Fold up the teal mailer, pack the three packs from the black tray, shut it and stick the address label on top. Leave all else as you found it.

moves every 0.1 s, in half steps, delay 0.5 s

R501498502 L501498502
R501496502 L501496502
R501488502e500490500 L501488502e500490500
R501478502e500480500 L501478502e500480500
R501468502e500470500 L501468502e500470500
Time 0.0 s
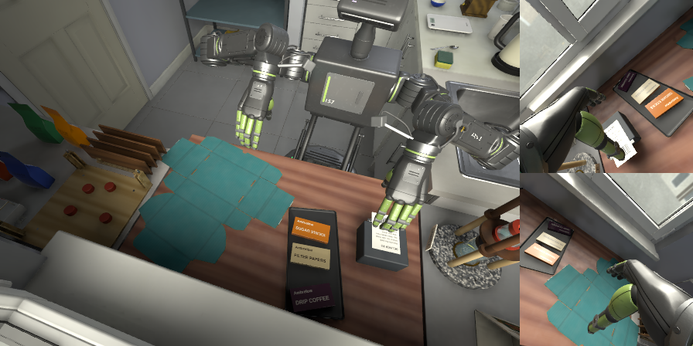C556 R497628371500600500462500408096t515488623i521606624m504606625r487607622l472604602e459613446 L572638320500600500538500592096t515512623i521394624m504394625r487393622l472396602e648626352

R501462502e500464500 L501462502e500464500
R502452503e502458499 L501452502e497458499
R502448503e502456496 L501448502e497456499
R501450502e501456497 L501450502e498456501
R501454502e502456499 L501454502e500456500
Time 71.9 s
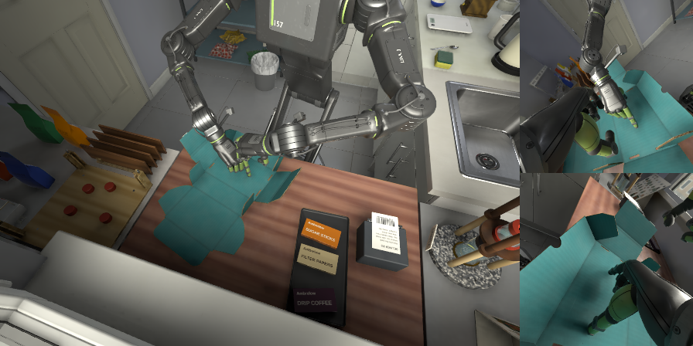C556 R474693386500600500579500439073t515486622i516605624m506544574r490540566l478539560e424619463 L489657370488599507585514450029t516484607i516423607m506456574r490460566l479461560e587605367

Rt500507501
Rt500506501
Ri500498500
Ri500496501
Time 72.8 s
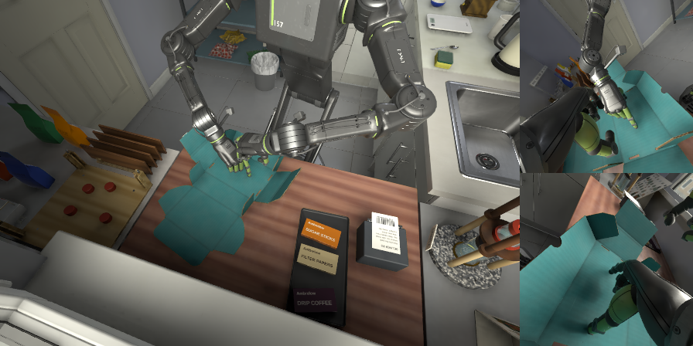C556 R474693386499600500579500439074t516486622i515607623m506544574r490540566l478539560e424619463 L489656370488599507585514450029t516484607i516423607m506456574r490460566l479461560e587605367

Ri500486504
hold
Rt498507501
hold
Rt498507502
Rt498508502
hold
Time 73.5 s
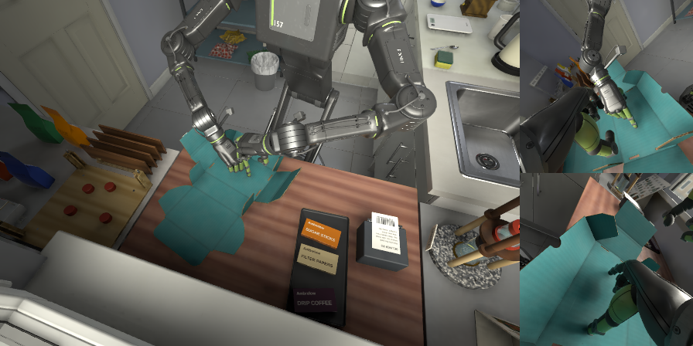C556 R474693385500600499579499439073t515485621i515604624m506544574r490540566l478539560e424619463 L489656370488599507585514450029t516484607i516423607m506456574r490460566l479461560e587605367

Rt498508502
hold
hold
hold
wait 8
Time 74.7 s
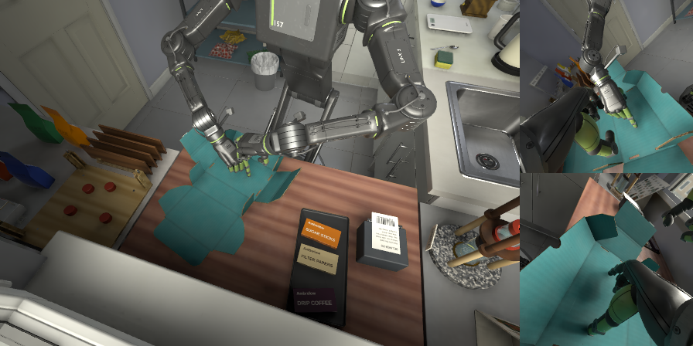C556 R474693385500600499579499439073t515486622i515603624m506544574r490540566l478539560e424620463 L489656370488599507585514450029t516484607i516423607m506456574r490460566l479461560e587605367

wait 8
Rt498507501
Ri501488502
Ri501488503
Li500499501
Lt501503505i500495507m500500506r500501502
Rt497507502 Lt502511514i501486516m499495525r500504515l501503507
Lt500520516i502478515m498470545r498485544l500497531
Lt498523509i504480507m498448541r496448552l496470547
Lt499517502i505489501m499450522r498434535l492442535
Lt499508500i503496500m500470506r500457511l492441510
Rt497508501 Lt500503500m500484500r501481499l498469497
Lr500491498l500488495
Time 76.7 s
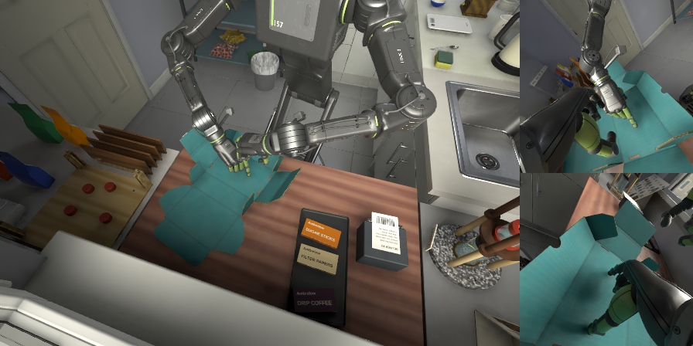C556 R475693385501600499579499439073t515485621i515602625m506544574r490540566l478539560e424620464 L489656370488599507585514450053t517495621i516406624m505450603r490462587l480464572e587605367

Ll501494497
Rt496507501
Rt497507501 Lr500499500
Li500498499
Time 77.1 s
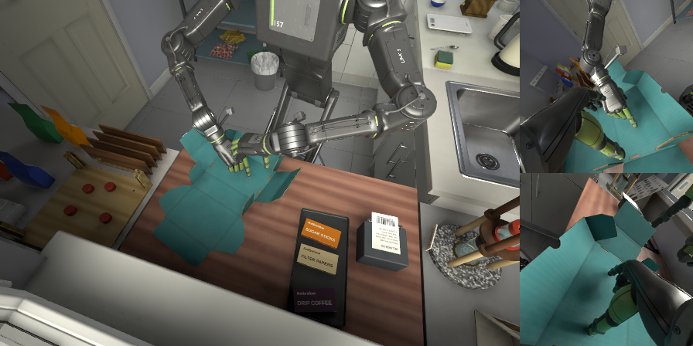C556 R475693385501600499579499439073t515485622i515602625m506544574r490540566l478539560e424620464 L489656370488599507585514450096t516511623i521395624m504400626r488401623l471404606e587605367

hold
hold
Rt498507502 L499506482498502497500t499494501i500501500m500503500r500504500l500502501
L496512461497502495500t499490501i500503500m500505500r500505500l500503502
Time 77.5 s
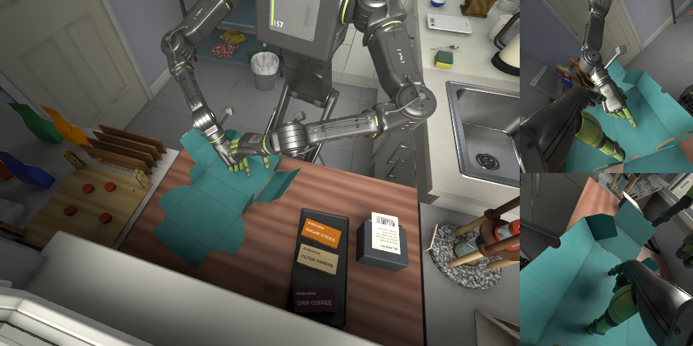C556 R474693385500600499579499439072t515486622i515602625m506544574r490540566l478539560e424619463 L489656370488599507585514450096t516512623i521396625m504394625r487393621l472396602e587605367

L494516450496504493500i500501500m500505500r500505500
L495518447495504491500t500493501m500505500r500505500
Rt498507501 L494518446493504492500t500494500m500505500r500505500l500503502
L495518447493504492500t500494500m500505500r500505500l500504502
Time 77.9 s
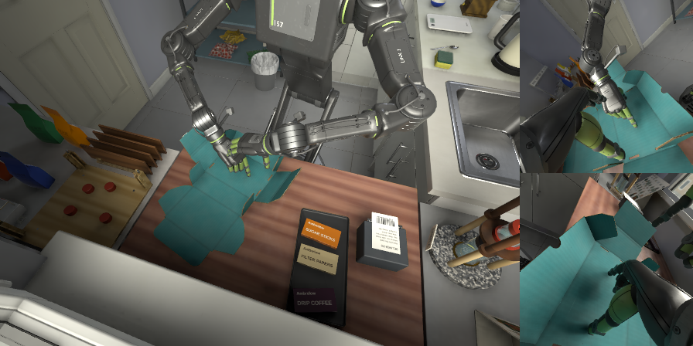C556 R475693385500600499579499439072t515486622i515602625m506544574r490540566l478539560e424620463 L489657367489599507585513449095t515508624i521401626m504396625r487396622l472397603e586605367

L494518450496504493500t500495500i501492498m500505500r500505500
L494522455496504493500t500495500m500505500r500505500l500502501e456494500
L496528465495502496500t500495500m500505500r500505500l500502501
L498532473496502498500t500495500i500497499m500505500r500505500l500502501
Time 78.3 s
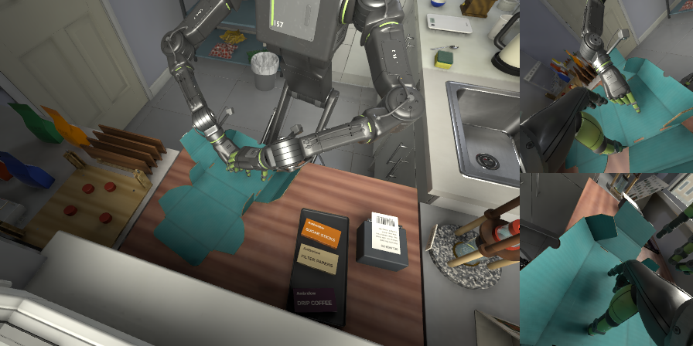C556 R475693385501600499579499439072t515486622i516602625m506544574r490540566l478539560e424620464 L488662356495600503584506446080t515498624i520405627m504402625r487402621l472400605e578606366

L500534484t500496500m500505500r500505500l500503501
L499534494499500498500t500496500m500505500r500505500l500504502
L499534498t500496500m500505500r500505500l500502501
L500532500m500505500r500505500l500510502
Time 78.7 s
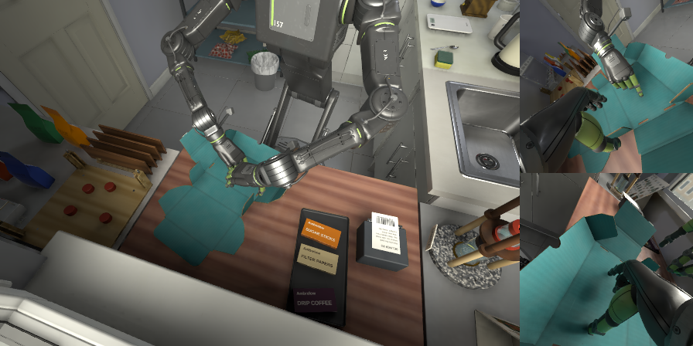C556 R474693385500600499579499439072t515486622i516602625m506544574r490540566l478539560e424619463 L487667346499600501583502444074t515492624i521397625m504409625r488409621l472403606e569606367

Ri500489502 L501532502t500497500m500505500r500505500l500508501
L501530502t500497500m500505500r500505500l500506500
L500518500t500502500m500505500r500505500l500505500
Lm500505500r500505500l500506500
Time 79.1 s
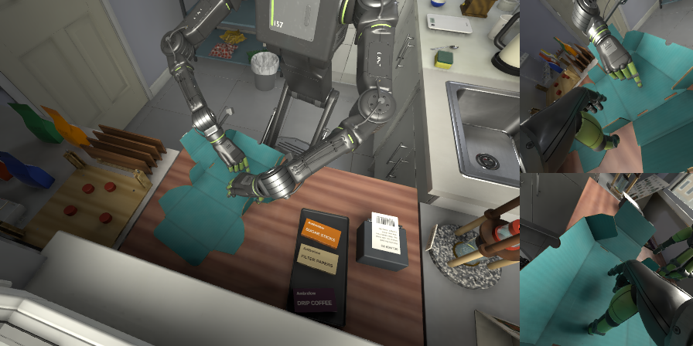C556 R474693385500600499579499439071t515486622i516602625m506544574r490540566l478539560e424619463 L487675345500600501583501444066t515488624i521397625m504415625r488415621l472407608e565609368

Lm500505500r500505500l500506500
Lm500505500r500505500l500505500
Lm500505500r500505500l500506500
Lm500505500r500505500l500506500
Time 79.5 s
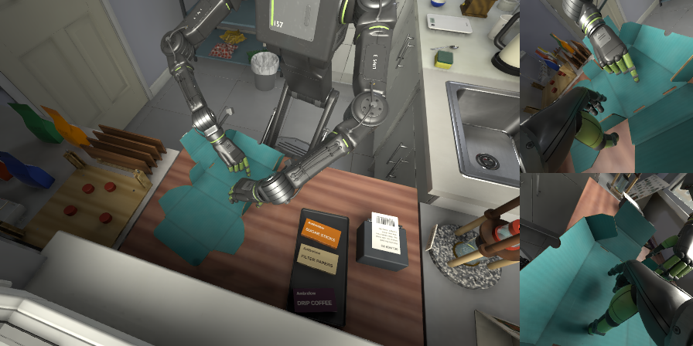C556 R474693385500600499579499439072t515486622i515602624m506544574r490540566l478539560e424619463 L487680345500600501583501444062t515486624i521397625m504421625r488421621l472417609e563612370

Lm500505500r500505500l500506500
Lm500505500r500505500l500505500
Lm500505500r500505500l501505500
Lm500505500r500505500l501505500
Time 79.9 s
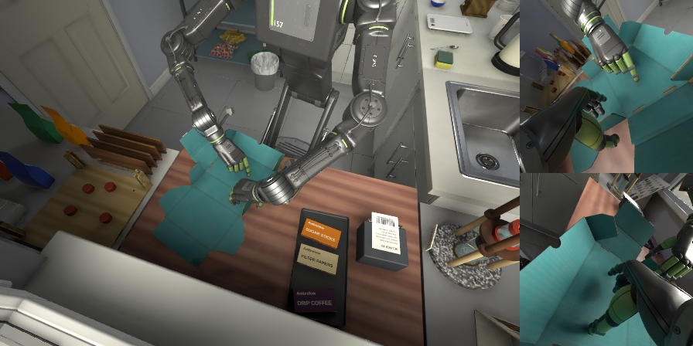C556 R474693385500600499579499439072t515486622i515602624m506544574r490540566l478539560e424619463 L487680345500600501583501444061t515488624i521397625m504427625r488427621l472424609e563612370

Lm500505500r500505500l500505500
Lm500505500r500505500l500505500
Lm500505500r500505500l500505500
Lm500505500r500505500l500505500
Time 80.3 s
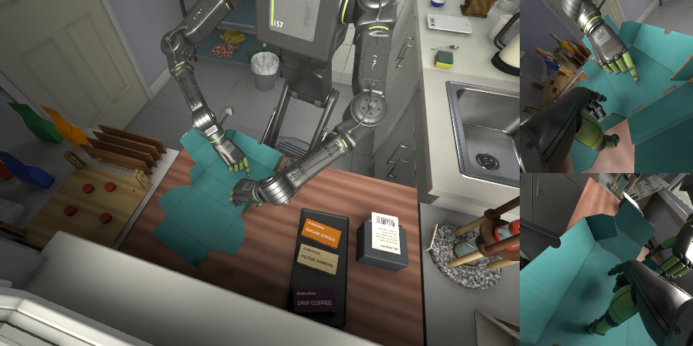C556 R474693385500600499579499439072t515486622i515602624m506544574r490540566l478539560e424619463 L487680345500600501583501444058t515488624i521397625m504434625r488434621l472432609e563612370

Lm500505500r500505500l500505500
Lm500505500r500505500l500505500
Lm500505500r500505500l500505500
Lt500496500i500499500m500501500r499496501l499498501
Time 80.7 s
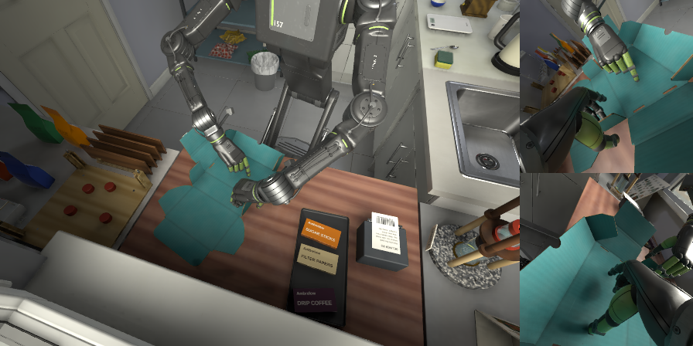C556 R474693385500600499579499439072t515486622i515602624m506544574r490540566l478539560e424619463 L487680345500600501583501444055t515488624i521397625m504440625r488440622l472438609e563612370

Lt501485499i500505502m500502499r500480500l500480500
Lt500493500i500503500m500503500r500492500l499489501
Lt500493500i500503500m500503500r501507499l501508499
Lt500495500i500499499r500506499l501508499
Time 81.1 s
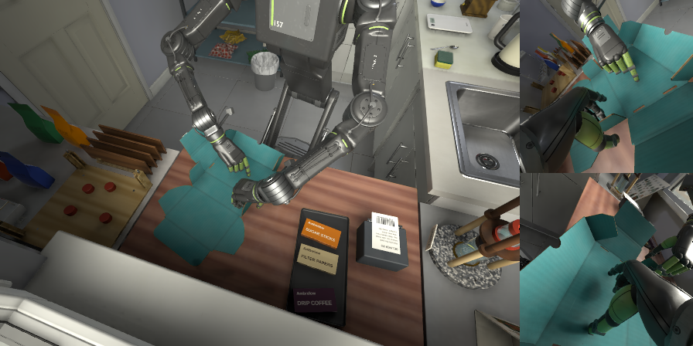C556 R474693385500600499579499439072t515486622i515602624m506544574r490540566l478539560e424619463 L487680345500600501583501444051t515488624i521397625m504447626r488447622l472445609e563612370

Lr500506499l502509499
Lt500495500i500496498r500505500l501506500
Rt498506501 Lt500496500i500496498r500504500
Lt500496500i500494498r500505500
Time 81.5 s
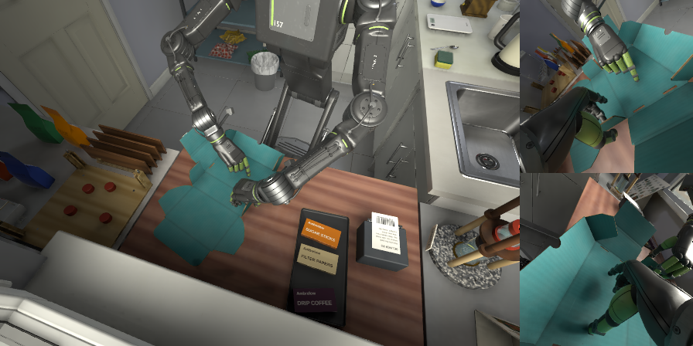C556 R474693385500600499579499439072t515486622i515602624m506544574r490540566l478539560e424619463 L487680345500600501583501444037t515479624i521403627m504449626r487438622l471436610e563612370

Rt499506501 Lt500496500i500491498r500504500
Lt500496500
Lt500496500
Lt500496500
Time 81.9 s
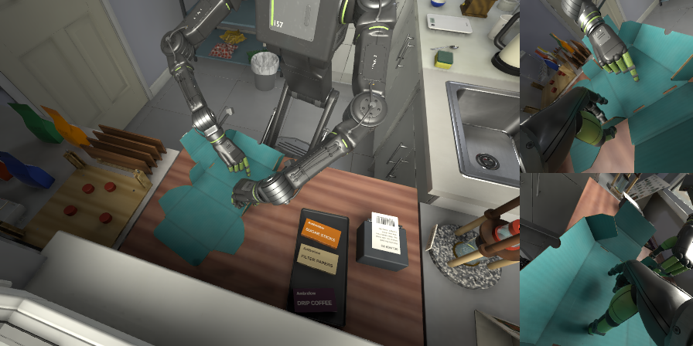C556 R474693385500600499579499439072t515486622i515602624m506544574r490540566l478539560e424619463 L487680345500600501583501444030t515472624i521405627m504450625r487445622l472446610e563612370

Lt500496500
Lt500496499i500501500m500501499r500492501l499494500
Lt501482493i500509502m500506497r500479500l500479500
Lt503470485i500517503m501510494
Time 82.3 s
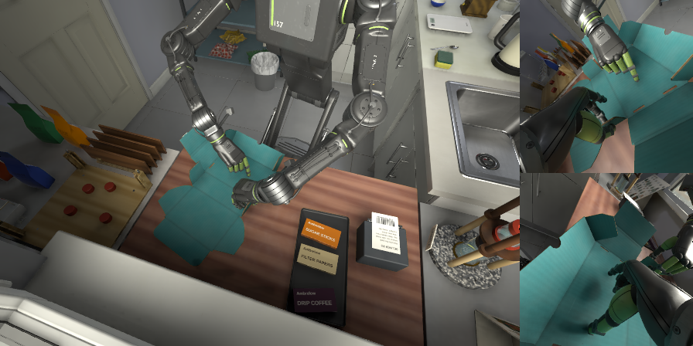C556 R474693385500600499579499439072t515486622i515603624m506544574r490540566l478539560e424619463 L487680345500600501583501444029t515468624i521398626m504450625r487449622l472447610e563612370

Lt504467482i500517502m501513493
Lt504471485m501516492
Lt503477488m499518491
L504498502499500498500t500489495i499497500m497510495
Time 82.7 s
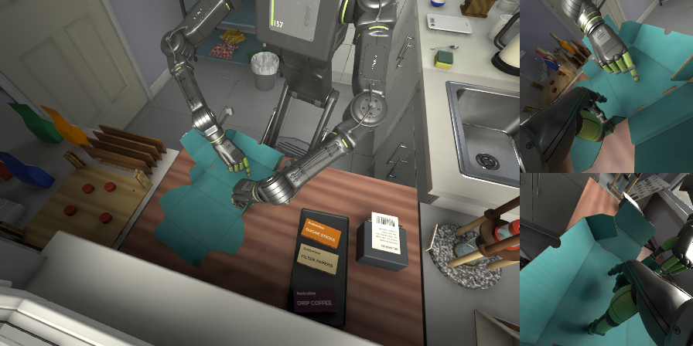C556 R474693385500600499579499439072t515486622i515603624m506544574r490540566l478539560e424619463 L487680345500600501583501444022t515463624i521404627m504449625r487440622l471439610e563612370

Lt499501500i500494500m500501500r500501500l500501500
Lt500503500i500493500m501498500r500498500l500498500
Li500497500l500499500
Li500502500
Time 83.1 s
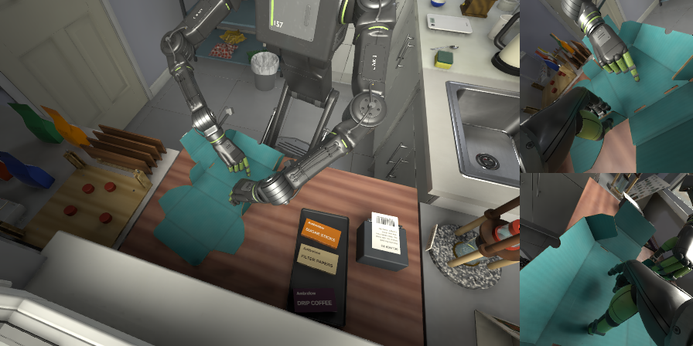C556 R474693385500600499579499439071t515486622i516603624m506544574r490540566l478539560e424619463 L486680345499600501583501444007t517457621i521425629m506445627r487428622l472427610e563612370

Lt500504500m500497499
Lt500505501i500502499m500496499
Lt500511501i500498498m500492499
Lt500512502i500494498m500486500
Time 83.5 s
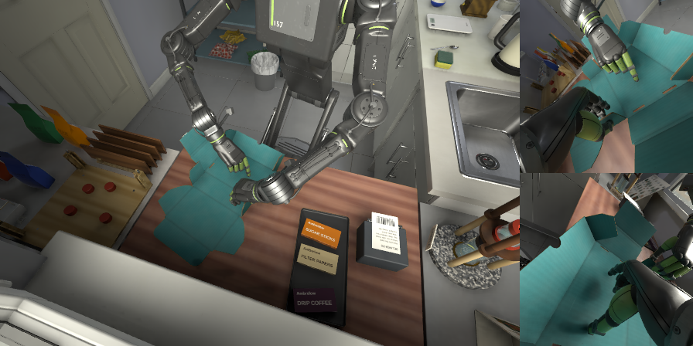C556 R474693385500600499579499439072t515486622i515602624m506544574r490540566l478539560e424619463 L487680345500600500583500444015t516460622i520419629m506443627r487427622l472426610e563612370

Lt499511502i500495498m499489500
Lt499507501i501499498l500499500
Lt500504500i501503498m499498499
Li500505499
Lt500502500i500506500m499500500
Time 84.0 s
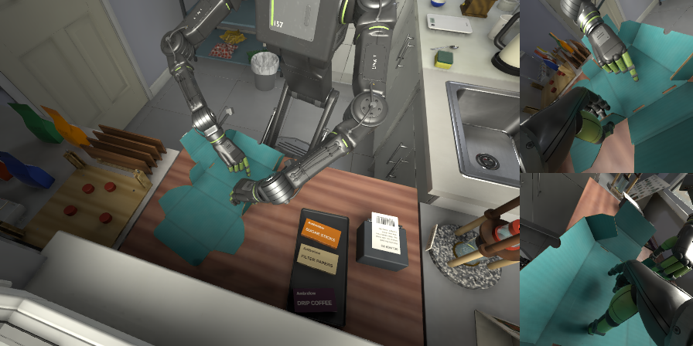C556 R474693385500600499579499439072t515486622i515602624m506544574r490540566l478539560e424619463 L487680345500600500583500444025t516468623i520421628m506436626r487426622l472426610e563612370

Li500507500
Lt500497500m500505500r500505500l500504500
Li500505500
Li500505500m500505500r500505500l500504500
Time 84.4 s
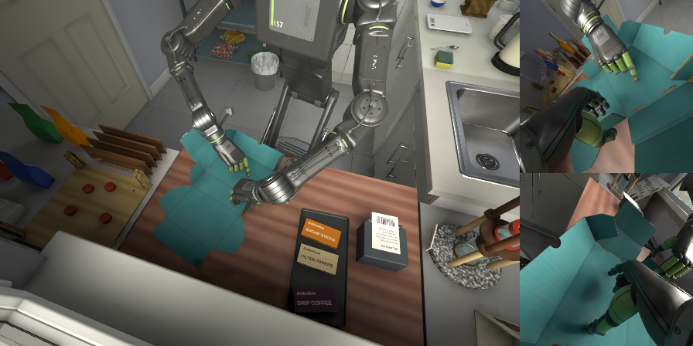C556 R474693385500600499579499439072t515486622i515602624m506544574r490540566l478539560e424619463 L487680345500600500583500444039t515478624i521420625m505427625r487426622l472425610e563612370

Lt500497500i500505500m500505500r500505500l501505500
Lt500497500i500505500m500505500r500505500l501505500
Lt500497500i500505500m500505500r500505500l500506500
Lt500497500i500505500m500505500r500505500l500506500
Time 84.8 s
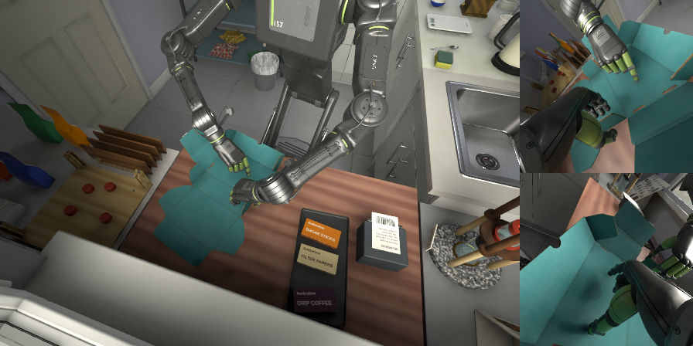C556 R474693385500600499579499439072t515486622i515602624m506544574r490540566l478539560e424619463 L487680345500600500583500444034t515477624i521427625m504430625r487429622l472427610e563612370

Lt500497500i500505500m500505500r500505500l500506499
Lt500496500i500505500m500505500r500505500l500506499
Lt500496500i500505500m500505500r500505500l500506500
Lt500496500i500506500m500505500r500505500
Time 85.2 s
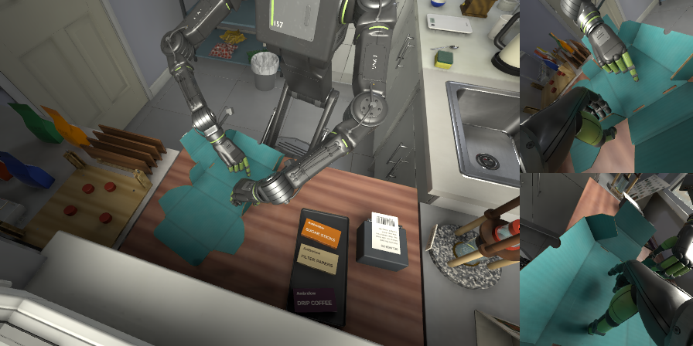C556 R474693385500600499579499439072t515486622i515602624m506544574r490540566l478539560e424619463 L487680345500600500583500444024t515474624i521433625m504436625r487435622l473433610e563612370

Lt500496500i500506500m500505500r500505500l500505500
Lt500496500i500506500m500505500r500505500
Lt499496501i500506500
Lt499496500
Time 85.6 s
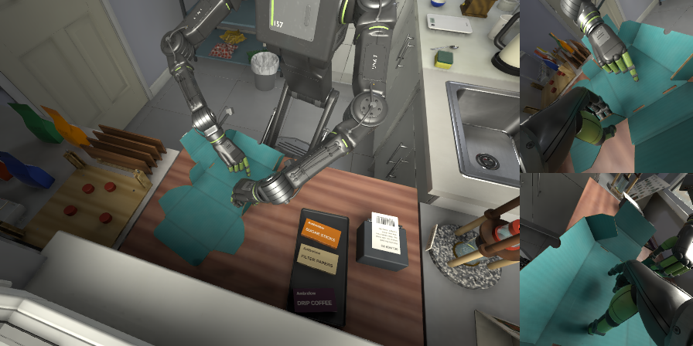C556 R474693385500600499579499439072t515486622i515602624m506544574r490540566l478539560e424619463 L487680345500600500583500444012t515469624i521440626m504443625r487442622l472442609e563612370

Lt500492497i499505498m500503498r500505500l500505500
Lt503478490i499511494m500507496
Lt505465482i498518490m501510494r501506497
Lt505463480i498519490m501510494r502507496l501501500
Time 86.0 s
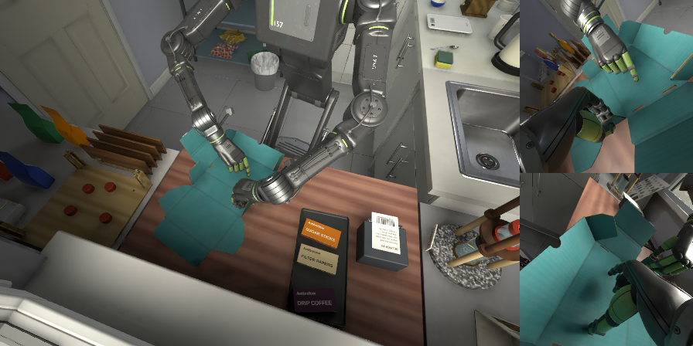C556 R474693385500600499579499439072t515486622i515602624m506544574r490540566l478539560e424619463 L487680345500600500583500444003t516465624i521447626m504448626r487448622l472446609e563612370

Lt505463480m501511494
hold
Li498519490r501506497
Lm497511494
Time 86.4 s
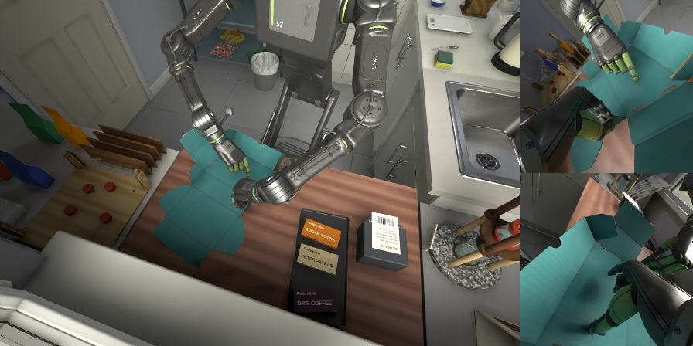C556 R474693385500600499579499439072t515486622i515602624m506544574r490540566l478539560e424619463 L487680345500600500583500444000t515463624i521450625m504450625r487450623l472451609e563612370

hold
hold
Rt498506501i499489502
hold
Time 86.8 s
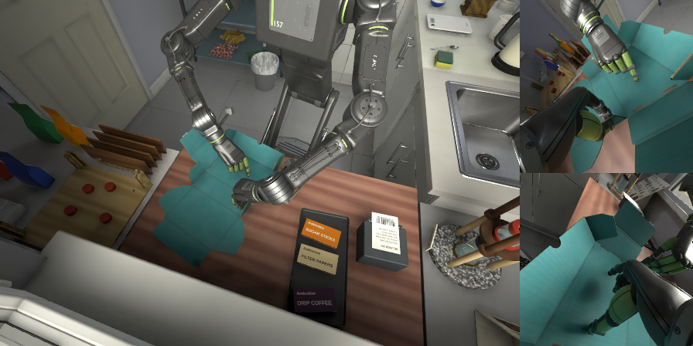C556 R474693385500600499579499439072t515486622i515603624m506544574r490540566l478539560e424619463 L487680345500600500582500443000t515462624i520450625m508450625r487450622l473451609e563612370

Lt506463480i499519491m497512494r502507496
hold
Ri500489503 L501500502498498501500
Rt499506501 L502504503493498504500i499519490m501510494r501506497
L504506507488500507500
Ri501489502 L506504510483500510500
L508502514480500514500
L510502517479500515500
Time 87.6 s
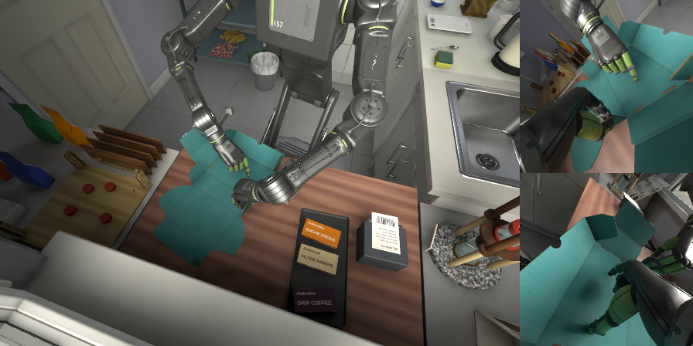C556 R475693386500600499579499439071t515486622i515602624m506544574r490540566l478539560e424619463 L487680345499600500583500444000t515462624i520450625m503450625r488451622l473451609e563612370

L510500522477502516500e557498499
L511500523479504515500
L511502526482504513500
L511502526485502511500
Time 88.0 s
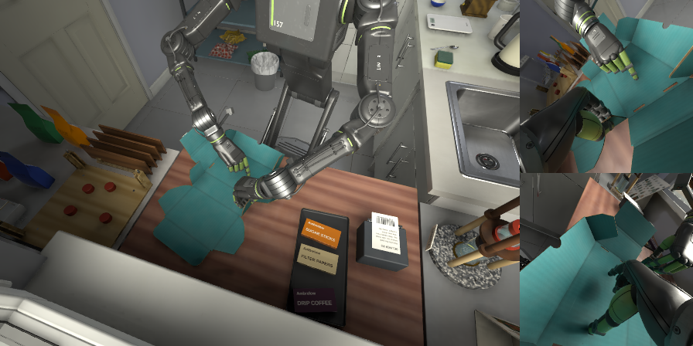C556 R474692385500600499579499439071t515486622i515602625m506544574r490540566l478539560e424619463 L487680346493599490583500444000t515462624i521451625m503450625r488451622l473451609e573613369

L512502528489502509500
L513504530492504507500
L512506532494504506500
L512510532495504503500
